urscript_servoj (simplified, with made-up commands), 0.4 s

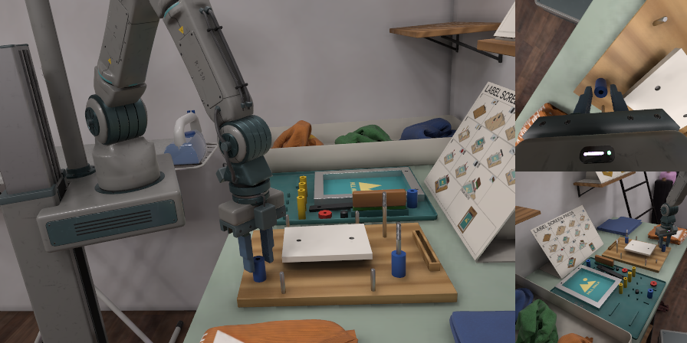R joints 62 34 4 121 -5 25 10, 280 -368 860, 0 0 -100, 91 42 0, 33. Torso joints 543. Base. Camera 148 -1045 1256, 20 93 -32, 96 -25 -10
servoj([1.0833, 0.6010, 0.0622, 2.1071, -0.0855, 0.4337, 0.1821])
rq_move(178)
set_torso([0.543])
set_base([0.000, 0.000, 0.0000])

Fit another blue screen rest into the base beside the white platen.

servoj([0.9860, 0.5353, 0.0869, 2.0722, -0.0890, 0.5338, 0.3278])
rq_move(171)
